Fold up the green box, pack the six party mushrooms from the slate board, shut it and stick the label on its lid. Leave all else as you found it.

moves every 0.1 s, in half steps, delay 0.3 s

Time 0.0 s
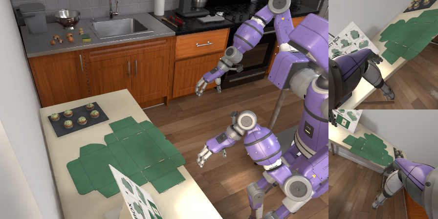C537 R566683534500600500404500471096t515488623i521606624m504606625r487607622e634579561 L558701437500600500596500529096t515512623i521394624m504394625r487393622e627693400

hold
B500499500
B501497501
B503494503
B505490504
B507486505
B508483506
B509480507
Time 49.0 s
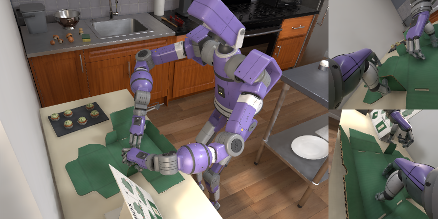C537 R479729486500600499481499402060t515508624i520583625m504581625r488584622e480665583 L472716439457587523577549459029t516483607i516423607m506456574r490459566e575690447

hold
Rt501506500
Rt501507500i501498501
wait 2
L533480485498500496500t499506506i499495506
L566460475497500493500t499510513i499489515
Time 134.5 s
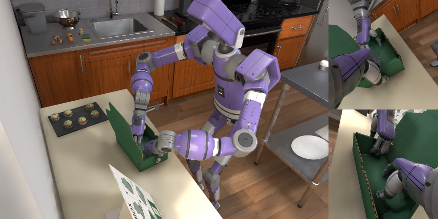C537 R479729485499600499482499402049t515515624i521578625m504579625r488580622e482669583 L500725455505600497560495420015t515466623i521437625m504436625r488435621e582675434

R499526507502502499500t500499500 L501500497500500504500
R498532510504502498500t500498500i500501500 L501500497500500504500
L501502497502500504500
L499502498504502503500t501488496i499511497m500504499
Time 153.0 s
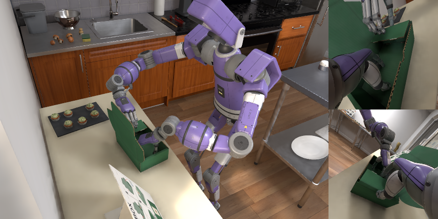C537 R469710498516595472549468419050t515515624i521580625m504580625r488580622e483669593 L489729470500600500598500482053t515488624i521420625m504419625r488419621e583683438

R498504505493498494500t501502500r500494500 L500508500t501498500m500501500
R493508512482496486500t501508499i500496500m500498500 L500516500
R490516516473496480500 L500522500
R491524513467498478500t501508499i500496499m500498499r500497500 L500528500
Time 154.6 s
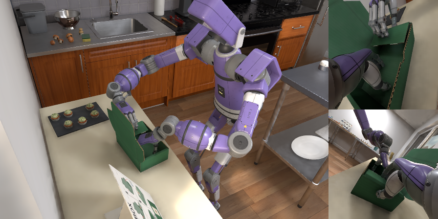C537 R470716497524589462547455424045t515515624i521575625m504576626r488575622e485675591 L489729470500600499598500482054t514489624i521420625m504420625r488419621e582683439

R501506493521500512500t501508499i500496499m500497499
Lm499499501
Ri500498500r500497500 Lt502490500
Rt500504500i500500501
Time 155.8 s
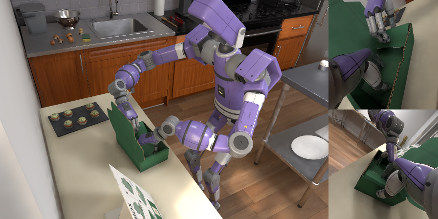C537 R471717496511598483552479417043t515516624i521574625m504574625r488569622e482669588 L489729470499600500598500482054t515488624i521419625m504419625r488419621e582683439

Lt503487500i499500500m499499501
R500504496512500507500
R501506493528500518500
R502508490541500525500t500501500
R502510490544500528500e484456448 Lm500499501
R500512491546500527500
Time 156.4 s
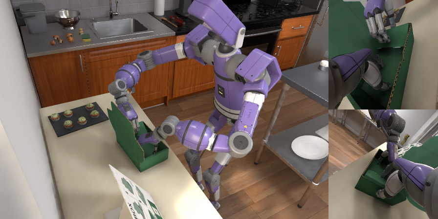C537 R471718496506599491552490415043t515516624i521574625m504574625r488569622e481666586 L489729470500600500598500482054t514488625i521419625m504419625r488419621e582683439

R498512492546500527500 Lt504486499i500501501m500500501
R497510495534500519500
R498504496516500510500
R497502499504500503500 Li500501500
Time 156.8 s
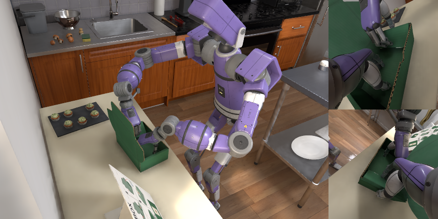C537 R471720496487596523551526418043t515516624i521574625m504574625r488569622e479659574 L489729470500600500598500482054t514488625i521419625m504419625r488419621e582682439

hold
hold
R496502497
Rt500504500i500499500m500499500
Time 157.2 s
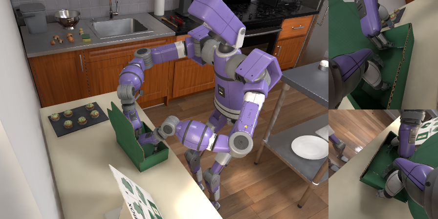C537 R471720496482594529550534420043t515516624i521574625m504574625r488569622e479658571 L489729470499600500598501482052t515486624i521420626m504420626r488419621e582683439

R496508500503500501500t501510499i500496500m500498500
R495512503t501516497i500493498m500496499r500499499
R495514503t501517496i500492498m500496499 Li500501499
R495514503497500499500t501517496i500492498m500494499r500497499 Lm500499500
R495514503494500496500t501514497r500499500
R495514503490500494500t501513498m500496500r500499500 Li500499500
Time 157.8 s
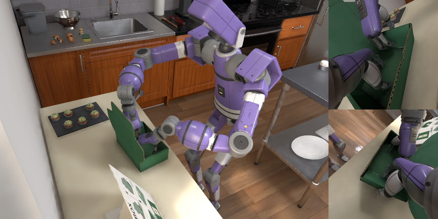C537 R470721497481593530549535421033t515522624i521569624m504572625r488568621e479658571 L489729470499600500598501482051t515486624i521420626m504420625r488419621e582683439

R495512503489500492500t501513498i500496500m500497500r500499500 Lt503489499
R495512504488500493500i500496500m500497500 Lt503490499i500499501
R495510504487500491500t501512497i500495499m500497499
R495512504483500488500t501512497i499494499m500497500r500499500 Lm500500501
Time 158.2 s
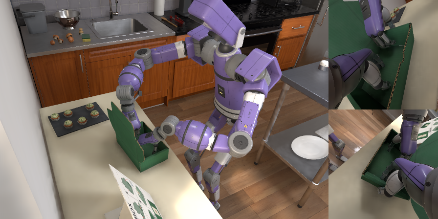C537 R469723498484595526550530419022t515528623i521563623m504566624r488567621e479660574 L489729470500600499598500482050t515485624i521421625m504419625r488419621e582682439

R494510505483500488500m500497500
R494510505484500490500 Lt503491499i500498500
R495506504486498489500t501510497i500496499m500497499r500499500
R496506502487496491500t501509498m500498500
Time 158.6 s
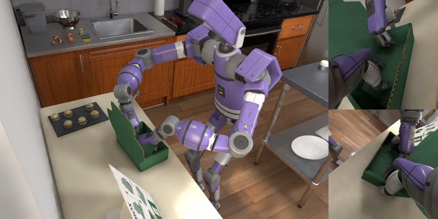C537 R469724499490598516552519416014t515532622i521559623m504563624r488565621e480663580 L489729470499600500598501482050t515485624i521421625m504419625r488419621e582683439

R496506502489496492500i500496499m500498500 Lt502491500
R497508499490498494500i500496499r500499500 Li500497501
R499508498493500494500t501508498i500495499m500498500
Lt502492500
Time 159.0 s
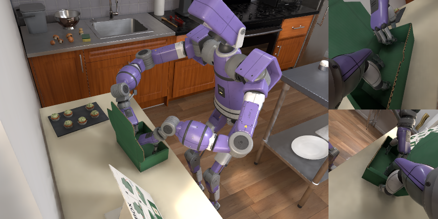C537 R468724500496600506554507416007t515536622i520557623m504560624r488564621e481665583 L489729470499600500598501482050t515486624i521421625m504420625r488419621e582683439

R499506498499500498500i500495499r500499500 Lt502492500i500496500
Rt501509497i500495498m500498499
Rt501510497
Ri500494498m500498499 Lt502493500i500496500
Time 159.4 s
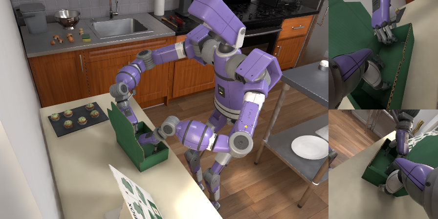C537 R468724500498600502554502416006t515536622i521556624m504558624r488563621e481666584 L489729470499600500598501482050t515486624i521421626m504420625r488419621e582683439

Rr500499500 L502526499
L504504500501496502500
Rm500497499 L507476501500490504500
L511434504502480513500t501496500i500499500m499501500
L514400507502472519500t499505500i500502500m500501500
L517404512500470520500t498507500i500503500
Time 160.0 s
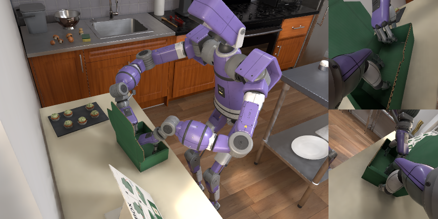C537 R468725500499600502554502416006t515537622i521556624m504558624r488562621e481666584 L489728470499600500599501484048t516481624i521417625m504418626r488419621e583683438

L514424520500468518500
L512446530498468519500
L512460539496468520500e483522521
L509470542496468520500t500501500e476526529
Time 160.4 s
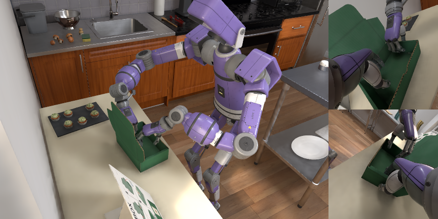C537 R468724500499600502554502416005t515537622i521556624m504558624r488562621e481666584 L492710472487599499599513502050t516484624i521419625m504420626r488419621e586682437

L508476545496466520500e470532539
L508478545494468520500e465536548
L508482540495472518500e464532546
Re498496501 L505490524496482511500
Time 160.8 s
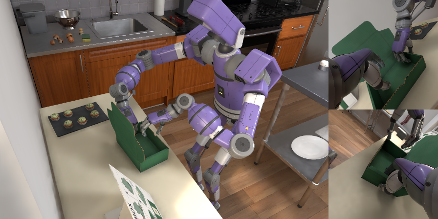C537 R468724500499600502554502416005t515537622i521556624m504558624r488562621e481666584 L494702479474596493593527525051t515486624i521420625m504420626r488419621e582688443

hold
hold
hold
Lt501500500i500499500
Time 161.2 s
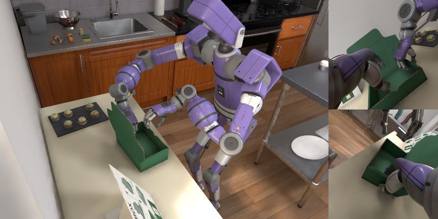C537 R468724500499600502554502416005t515537622i521556624m504558624r488562621e481665584 L495698486466593485584538539052t515486624i521420625m504420626r488419621e577692449

Rt500509498m500496498 Lt521489500i501486499m500493501r500498500
Lt546467491i503463491m500472501r499485501
Lt552445474i504453484m500448492r497462495
Lt530433458i504456476m500445482r495446482
Lt497439458i503476484m500462481r496456478
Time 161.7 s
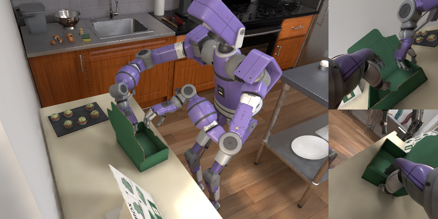C537 R468724500499600502554502416005t515537623i521556624m504557624r488562621e481665584 L495698486466593485584537539053t528481625i521411625m504415627r488418621e577692449

Li501490491m500482487r498480486
Lt494489491i500497496m500491492r499493493
Lt499503503i496512511m500507505r500500499
Lt496517512i491544525m500550519r501531517
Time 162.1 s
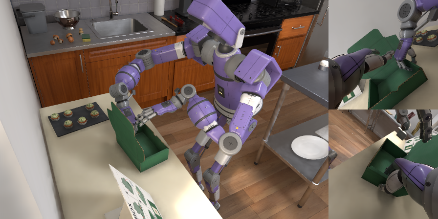C537 R468724500499600502554502416005t515537623i521556624m504557623r488562621e481665584 L495698486466593485584537539032t568405579i526361603m504355610r483361604e577692449

Lt484530514i491575525m501593499r505580510
Lt472540506i496574511m502588465r507594471
Lt468540496i500546500m502552450r506565451
Lt478527492r503521457
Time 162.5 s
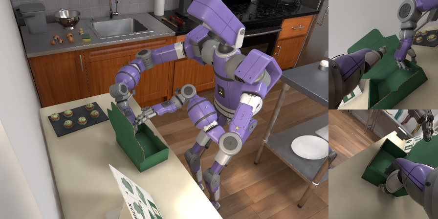C537 R468724500499600502554502416005t515537623i521556624m504557623r488562621e481665584 L495698486466593485584537539008t559409585i519388621m504384623r483378614e577692449

Lt487515496
Lt495503496i500504499m500500497r500500494
L491504509t498501498i500504499r500500498
Rt500510497i499494498m500495498 L468514540499500503500t499501498
